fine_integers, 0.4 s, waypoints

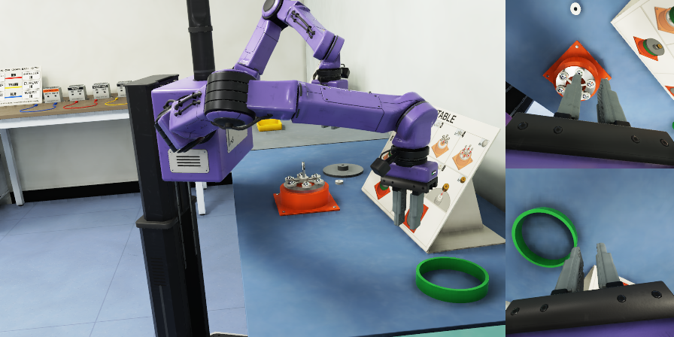R 575 -348 973, -1 1 -100, -89 46 1, 22. L 381 76 1076, 0 -1 -100, 82 -57 1, 25. Base. Camera 533 -1302 1385, -26 92 -30, 97 25 -7
57512,-34768,97334,16223,-26807,-176,2212,38148,7642,107610,27719,14609,-21,2548,0,0,0

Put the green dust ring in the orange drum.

60236,-36453,91231,16251,-26866,-61,2212,42515,18571,107050,27770,14665,36,2548,8,-3,1
